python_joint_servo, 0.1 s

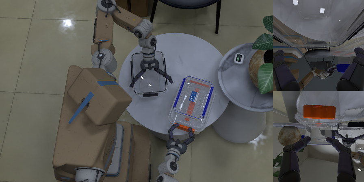R joints 59 24 -68 106 -28 -15 -34, 425 88 185, 25 91 -34, -96 27 0, 44, tips 0 -30 146, 0 30 147. L joints 112 102 -114 132 -55 20 -49, 260 316 139, 10 -64 -76, 99 15 1, 126, tips 0 100 127, 0 -101 129. Torso joints 187. Camera 368 -532 1945, -9 41 -91, 99 8 -6
right.servo_j([1.036, 0.416, -1.182, 1.854, -0.487, -0.266, -0.585])
right.gripper.move(0.044)
right.move_thumb(0.000, -0.030, 0.146)
right.move_index(0.000, 0.030, 0.147)
left.servo_j([1.958, 1.772, -1.994, 2.305, -0.955, 0.354, -0.860])
left.gripper.move(0.126)
left.move_thumb(0.000, 0.100, 0.127)
left.move_index(0.000, -0.101, 0.129)
torso.move(0.187)

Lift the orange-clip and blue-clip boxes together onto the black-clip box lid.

right.gripper.move(0.043)
right.move_thumb(0.000, -0.031, 0.147)
left.servo_j([1.969, 1.736, -1.941, 2.213, -1.015, 0.435, -0.910])
left.move_thumb(0.000, 0.089, 0.136)
left.move_index(0.000, -0.088, 0.137)
